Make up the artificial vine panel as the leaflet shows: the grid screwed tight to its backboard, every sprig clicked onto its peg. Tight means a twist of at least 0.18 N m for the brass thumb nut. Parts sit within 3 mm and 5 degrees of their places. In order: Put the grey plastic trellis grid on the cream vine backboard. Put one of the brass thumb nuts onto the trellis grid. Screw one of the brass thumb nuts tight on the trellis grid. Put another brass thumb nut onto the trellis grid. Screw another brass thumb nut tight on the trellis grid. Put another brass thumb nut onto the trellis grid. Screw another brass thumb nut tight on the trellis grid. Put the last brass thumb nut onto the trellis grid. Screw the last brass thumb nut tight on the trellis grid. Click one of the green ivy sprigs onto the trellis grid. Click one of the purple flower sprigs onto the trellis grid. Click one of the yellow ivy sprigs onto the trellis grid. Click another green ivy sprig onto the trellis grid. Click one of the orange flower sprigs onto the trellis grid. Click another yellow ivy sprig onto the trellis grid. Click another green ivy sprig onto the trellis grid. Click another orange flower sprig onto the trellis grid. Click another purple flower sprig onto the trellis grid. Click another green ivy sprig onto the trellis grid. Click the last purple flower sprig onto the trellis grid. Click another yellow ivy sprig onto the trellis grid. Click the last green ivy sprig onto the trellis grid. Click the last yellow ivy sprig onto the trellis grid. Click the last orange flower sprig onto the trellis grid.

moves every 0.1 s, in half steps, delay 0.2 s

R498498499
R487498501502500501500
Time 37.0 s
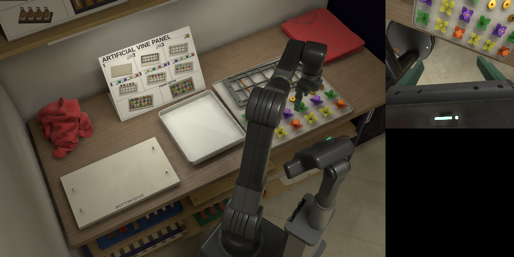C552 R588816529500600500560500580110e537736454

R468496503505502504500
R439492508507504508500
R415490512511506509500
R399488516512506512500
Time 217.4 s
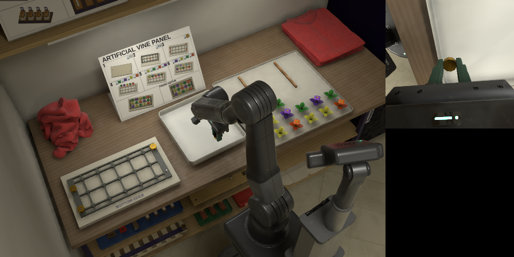C552 R504857519501600501454500589025e529734456

R405498439497442501500
R404496441499442502500
R406496440499442502500
R406498440500442500500
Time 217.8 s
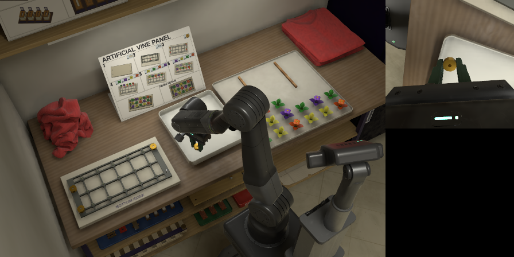C552 R484857506501600500421500561025e523734451

R408500441500444500500
R417508449499452502500
R435518460499462502500
R462524478499478502500
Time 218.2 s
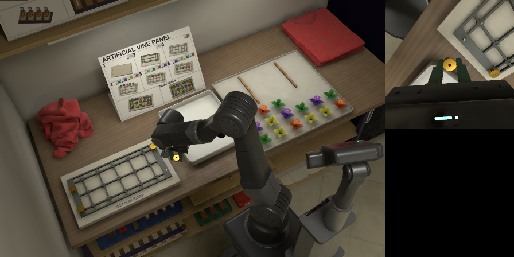C552 R462856491501600501401501517025e515736447

R484526493499490502500
R498516499
hold
hold
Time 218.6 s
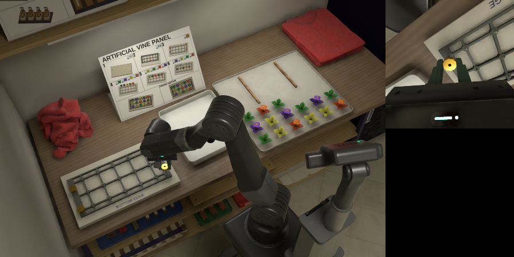C552 R452861486500600500400500498025e507739447

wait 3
R502500501
R503500503
hold
hold
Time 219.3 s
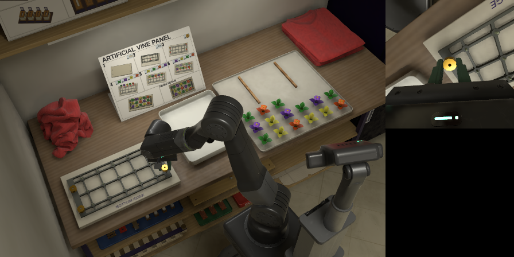C552 R452862486500600500400500498025e507739447

hold
R505498498
R510496498
R508502497
R504508500
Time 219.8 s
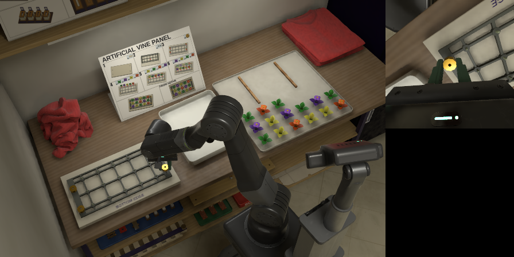C552 R453862486500600500400500498025e507739448

R503512499
R503510499
R503506499
hold
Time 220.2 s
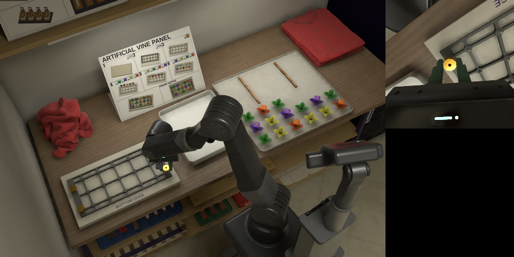C552 R453864486500600500400500498025e507739448

hold
hold
R502504501
R502508501500500500515
R503506499500500500510
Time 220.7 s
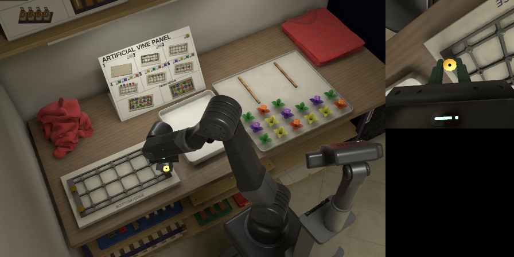C552 R453865486500600500400500498025e506739448

R503502499
hold
hold
hold
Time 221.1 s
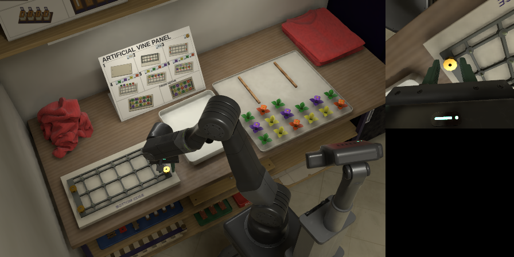C552 R454866486500600500400500498038e505740448

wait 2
R500502500
R500506500500500500484
hold
R503502499
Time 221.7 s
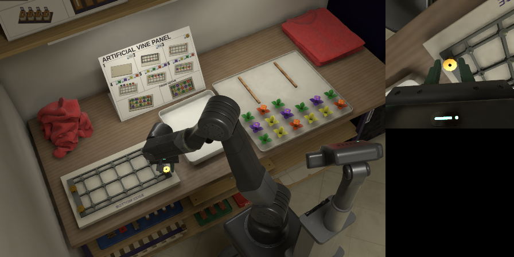C552 R453867486500600500400500498035e505740448

hold
hold
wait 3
R503500499500516500500
R503500499500536500500
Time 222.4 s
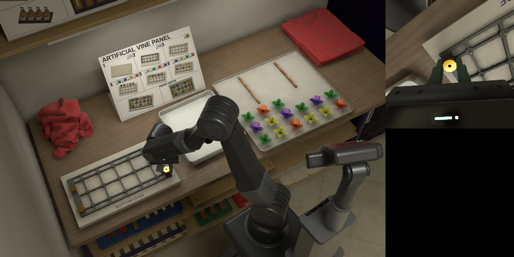C552 R453867486500600500400500498025e504740449

R503500499500568500500
R503500499500596500500
R503500499500608500500
R503500499500610500500
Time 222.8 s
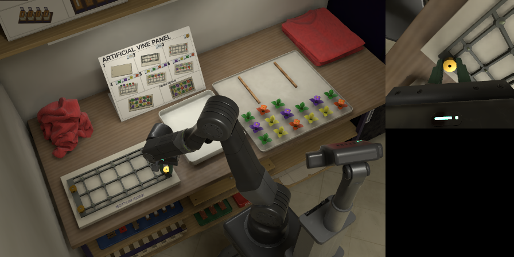C552 R453867486500600500403500525025e504740449

R503500499500612500500
R503500499500612500500
R503500499500610500500
R503500499500610500500
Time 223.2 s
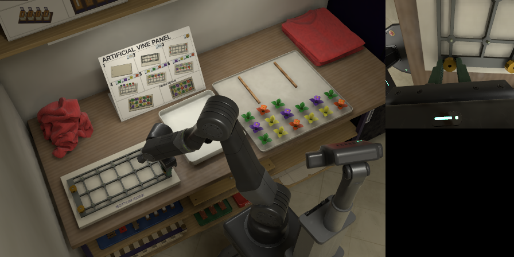C552 R453867486500600500452500588025e504740449

R503500499500612500500
R503500499502612501500
R503500499502612501500
R503500499500612500500
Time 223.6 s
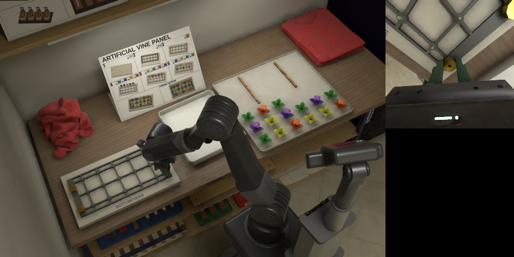C552 R453867486500600500531500595025e504741449

R503500499500612500500
R503500499500610500500
R503500499500610500500
R503500499500612500500
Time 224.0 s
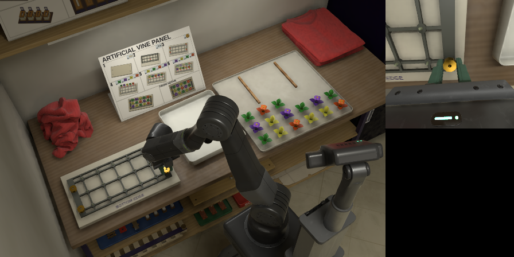C552 R453867486500600500591500541025e504741449

R503500499500612500500
R501500498502612501500
R501500498502612501500
R501500498500610500500
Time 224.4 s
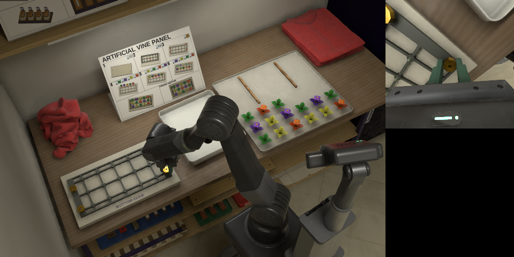C552 R453867486500600500592500461025e504741449

R501500498499610502500
R501500498501604503515
R501500498500566500510
R501500498500524500500
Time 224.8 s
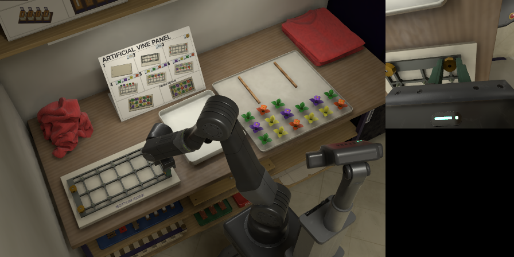C552 R453867486500600500534500406025e504741449

hold
hold
R502498501
R502498501500492500500
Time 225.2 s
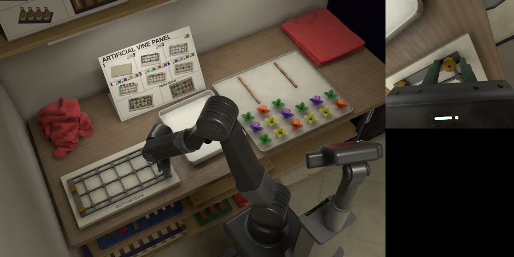C552 R453868486500600500505500400040e504741449

R502498501500454500500
R502498501500412500500
R503498499500392500500
R503498499500388500500
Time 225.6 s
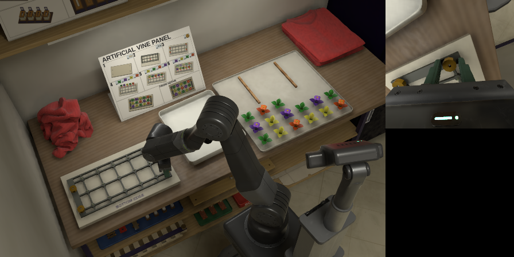C552 R453867486500600500519500402035e504741449

R503500499500386500500
R500500500500386500500
R500498500500386500500
R502498501500388500500
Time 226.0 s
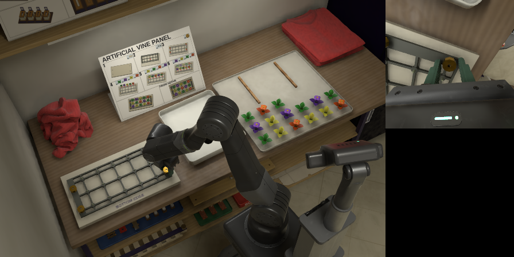C552 R453867486500600501585500447035e504740449

R503498499498388499500
R503500499498388499500
R502500501500386500500
R502500501500386500500
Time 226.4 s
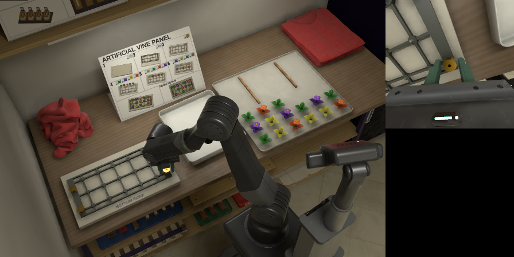C552 R453867486500600500596500528035e504740449

R503498499500388500500
R503498499500388500500
R501498498500386500500
R500498500500386500500
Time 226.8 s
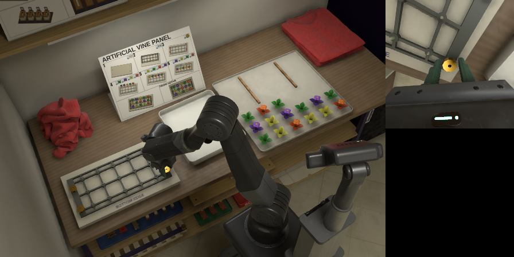C552 R453867486500600500544500590035e504741449

R502500501500388500500
R503500499500388500500
R503498499500388500500
R503498499500386500500
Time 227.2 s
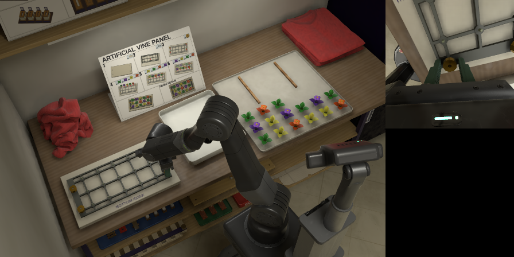C552 R453867486500600500462500593035e504741449

R502498501500386500500
R502500501500388500500
R502500501500388500500
R503498499500386500500
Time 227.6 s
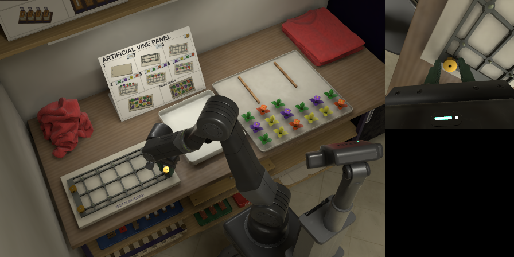C552 R453867486500600500406500534035e504741449

R501498498500386500500
R501498498500396500500
R502500501499434502500
hold
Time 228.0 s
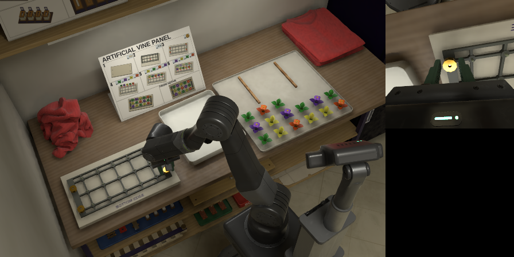C552 R453867486501600500412501453035e504741449

R503498499500496500500
R501498498500500500484
hold
hold
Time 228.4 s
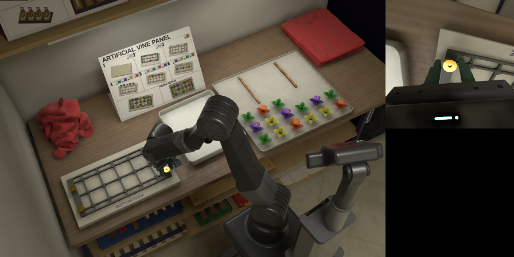C552 R453867486500600500430500429035e504741449

hold
hold
hold
R502498501500546500500
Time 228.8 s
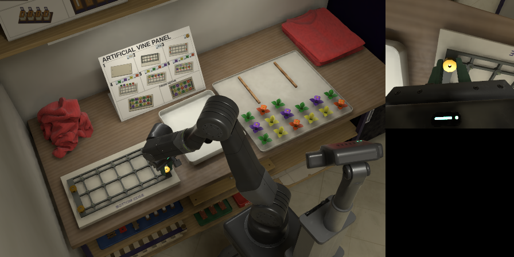C552 R453867486500600500429500429025e504741449

R502498501500594500500
R502498501502612501500
R503498499502612501500
R503498499500612500500
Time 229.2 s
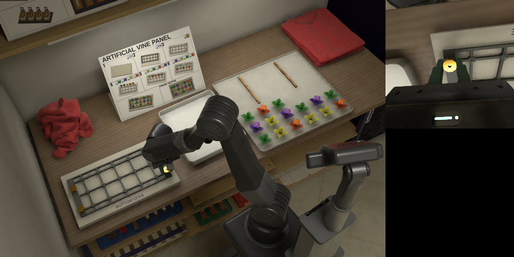C552 R453867486500600500406500466025e504741449

R503498499500614500500
R503498499500614500500
R503498499500612500500
R503498499500612500500
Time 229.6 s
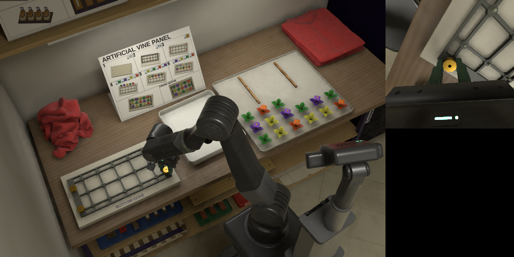C552 R453867486500600500412500547025e504741449

R503498499500614500500
R503498499500614500500
R503498499500612500500
R503498499500612500500
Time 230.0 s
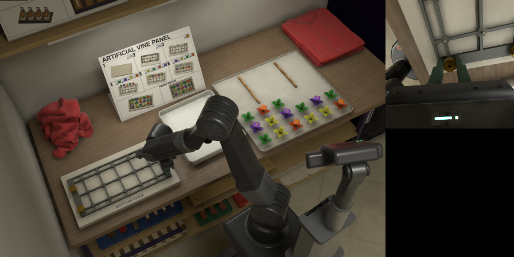C552 R453867486500600500476500597025e504741449

R503498499500614500500
R503498499500614500500
R503498499500614500500
R503498499500612500500
